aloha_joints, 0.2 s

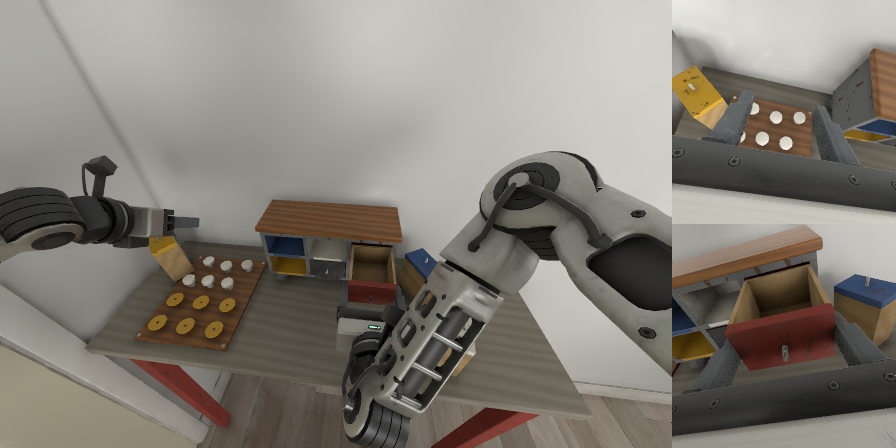R joints 94 -10 -142 120 17 -111 -30, 407 -11 150, 98 4 -20, 4 -100 0, 90. L joints 87 99 -94 128 49 -43 -130, 449 404 239, 79 3 -62, 4 -100 0, 62. Torso joints 486. Base. Camera 125 14 532, 78 12 -62, 16 -99 0
[1.512, 1.720, -1.640, 2.225, 0.850, -0.747, -2.270, 0.57, 1.647, -0.182, -2.471, 2.093, 0.297, -1.938, -0.515, 0.81, 0.486, 0.000, 0.000, 0.000]

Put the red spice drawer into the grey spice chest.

[1.515, 1.721, -1.636, 2.227, 0.857, -0.751, -2.275, 0.57, 1.656, -0.170, -2.466, 2.089, 0.291, -1.924, -0.526, 0.73, 0.485, 0.000, 0.000, 0.000]
